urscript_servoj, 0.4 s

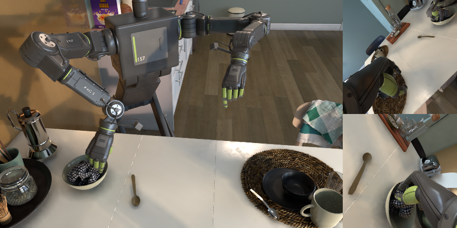R joints -61 137 24 121 52 -70 119, 417 -353 80, -15 -23 -96, 80 -59 1, 0, tips 14 38 125, 16 55 126, 6 43 64, -10 41 57, -22 41 52. L joints 94 53 -87 110 -90 59 -172, 479 139 243, 0 0 -100, -64 77 0, 24, tips 15 -20 124, 15 -74 125, 6 -43 74, -10 -40 66, -21 -39 59. Torso joints 383. Camera 1182 -426 814, -74 35 -58, 45 89 -4
servoj([-1.0599, 2.3992, 0.4248, 2.1107, 0.9072, -1.2266, 2.0776]) # right
rq_move(255) # right
set_thumb([0.014, 0.038, 0.125]) # right
set_index([0.016, 0.055, 0.126]) # right
set_middle([0.006, 0.043, 0.064]) # right
set_ring([-0.010, 0.041, 0.057]) # right
set_little([-0.022, 0.041, 0.052]) # right
servoj([1.6483, 0.9316, -1.5099, 1.9178, -1.5694, 1.0256, -3.0090]) # left
rq_move(192) # left
set_thumb([0.015, -0.020, 0.124]) # left
set_index([0.015, -0.074, 0.125]) # left
set_middle([0.006, -0.043, 0.074]) # left
set_ring([-0.010, -0.040, 0.066]) # left
set_little([-0.021, -0.039, 0.059]) # left
set_torso([0.383])

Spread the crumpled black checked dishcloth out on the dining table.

servoj([-0.9487, 2.3886, 0.4377, 2.1469, 1.0002, -1.2524, 2.0017]) # right
set_thumb([0.020, 0.077, 0.104]) # right
set_index([0.025, 0.015, 0.103]) # right
set_middle([0.006, 0.044, 0.063]) # right
set_ring([-0.010, 0.043, 0.056]) # right
set_little([-0.022, 0.042, 0.051]) # right
servoj([1.6481, 0.9310, -1.5100, 1.9169, -1.5694, 1.0256, -3.0094]) # left
rq_move(190) # left
set_middle([0.006, -0.043, 0.075]) # left
set_ring([-0.010, -0.040, 0.067]) # left
set_little([-0.021, -0.038, 0.059]) # left
